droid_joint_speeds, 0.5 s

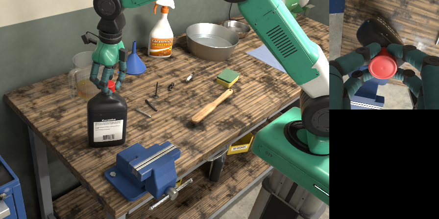R joints 58 41 79 0 59 104, 358 -480 215, 1 -1 -100, -95 -30 -1, 7, tips 20 -11 144, 18 12 144, -18 15 144, -18 -18 144. Torso joints 928. Camera 879 199 804, -60 -52 -61, -72 69 12

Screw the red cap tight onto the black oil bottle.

[0.00, -0.06, -0.02, -0.01, 0.08, -0.03, 1.00, 0.000, 0.000, 0.000, 0.000, 0.000, 0.000, 0.000, 0.000, 0.000, 0.000, 0.000, 0.000, 0.001]
